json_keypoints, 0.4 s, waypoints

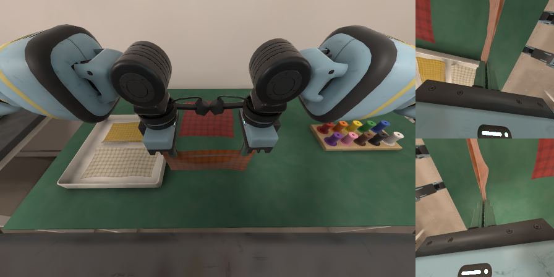R 400 -99 172, 0 1 -100, 100 3 0, 2. L 397 92 170, 0 0 -100, -100 -2 0, 2. Base. Head 0 52. Camera 197 0 481, 62 0 -79, 0 -100 0
{"right": {"points": [399.7, -99.7, 291.9, 389.1, -99.4, 171.9, 410.9, -98.8, 171.9]}, "left": {"points": [396.3, 92.3, 290.0, 385.7, 92.2, 170.0, 407.6, 92.6, 170.0]}, "base": [0.0, 0.0, 0.000], "head": [0.001, 0.906]}

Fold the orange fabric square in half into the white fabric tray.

{"right": {"points": [399.5, -99.6, 298.2, 388.7, -99.3, 178.2, 410.9, -98.8, 178.3]}, "left": {"points": [396.5, 92.1, 296.0, 385.1, 92.2, 176.0, 408.2, 92.6, 176.0]}, "base": [0.1, 0.1, 0.000]}
